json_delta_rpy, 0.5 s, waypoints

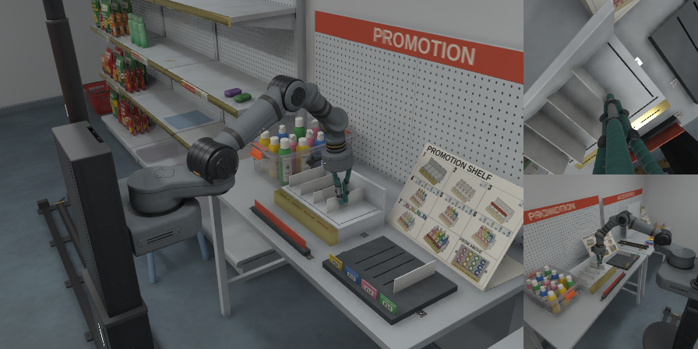R 693 12 73, 14 0 -99, 0 -100 0, 7. Base. Camera -263 -1160 944, 43 78 -45, 86 -51 -5

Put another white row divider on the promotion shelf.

{"arm": {"position": {"x": -2.7, "y": -0.7, "z": -8.0}, "rotation": {"roll": 0.2, "pitch": -1.3, "yaw": 0.0}, "grip": 0.00}}
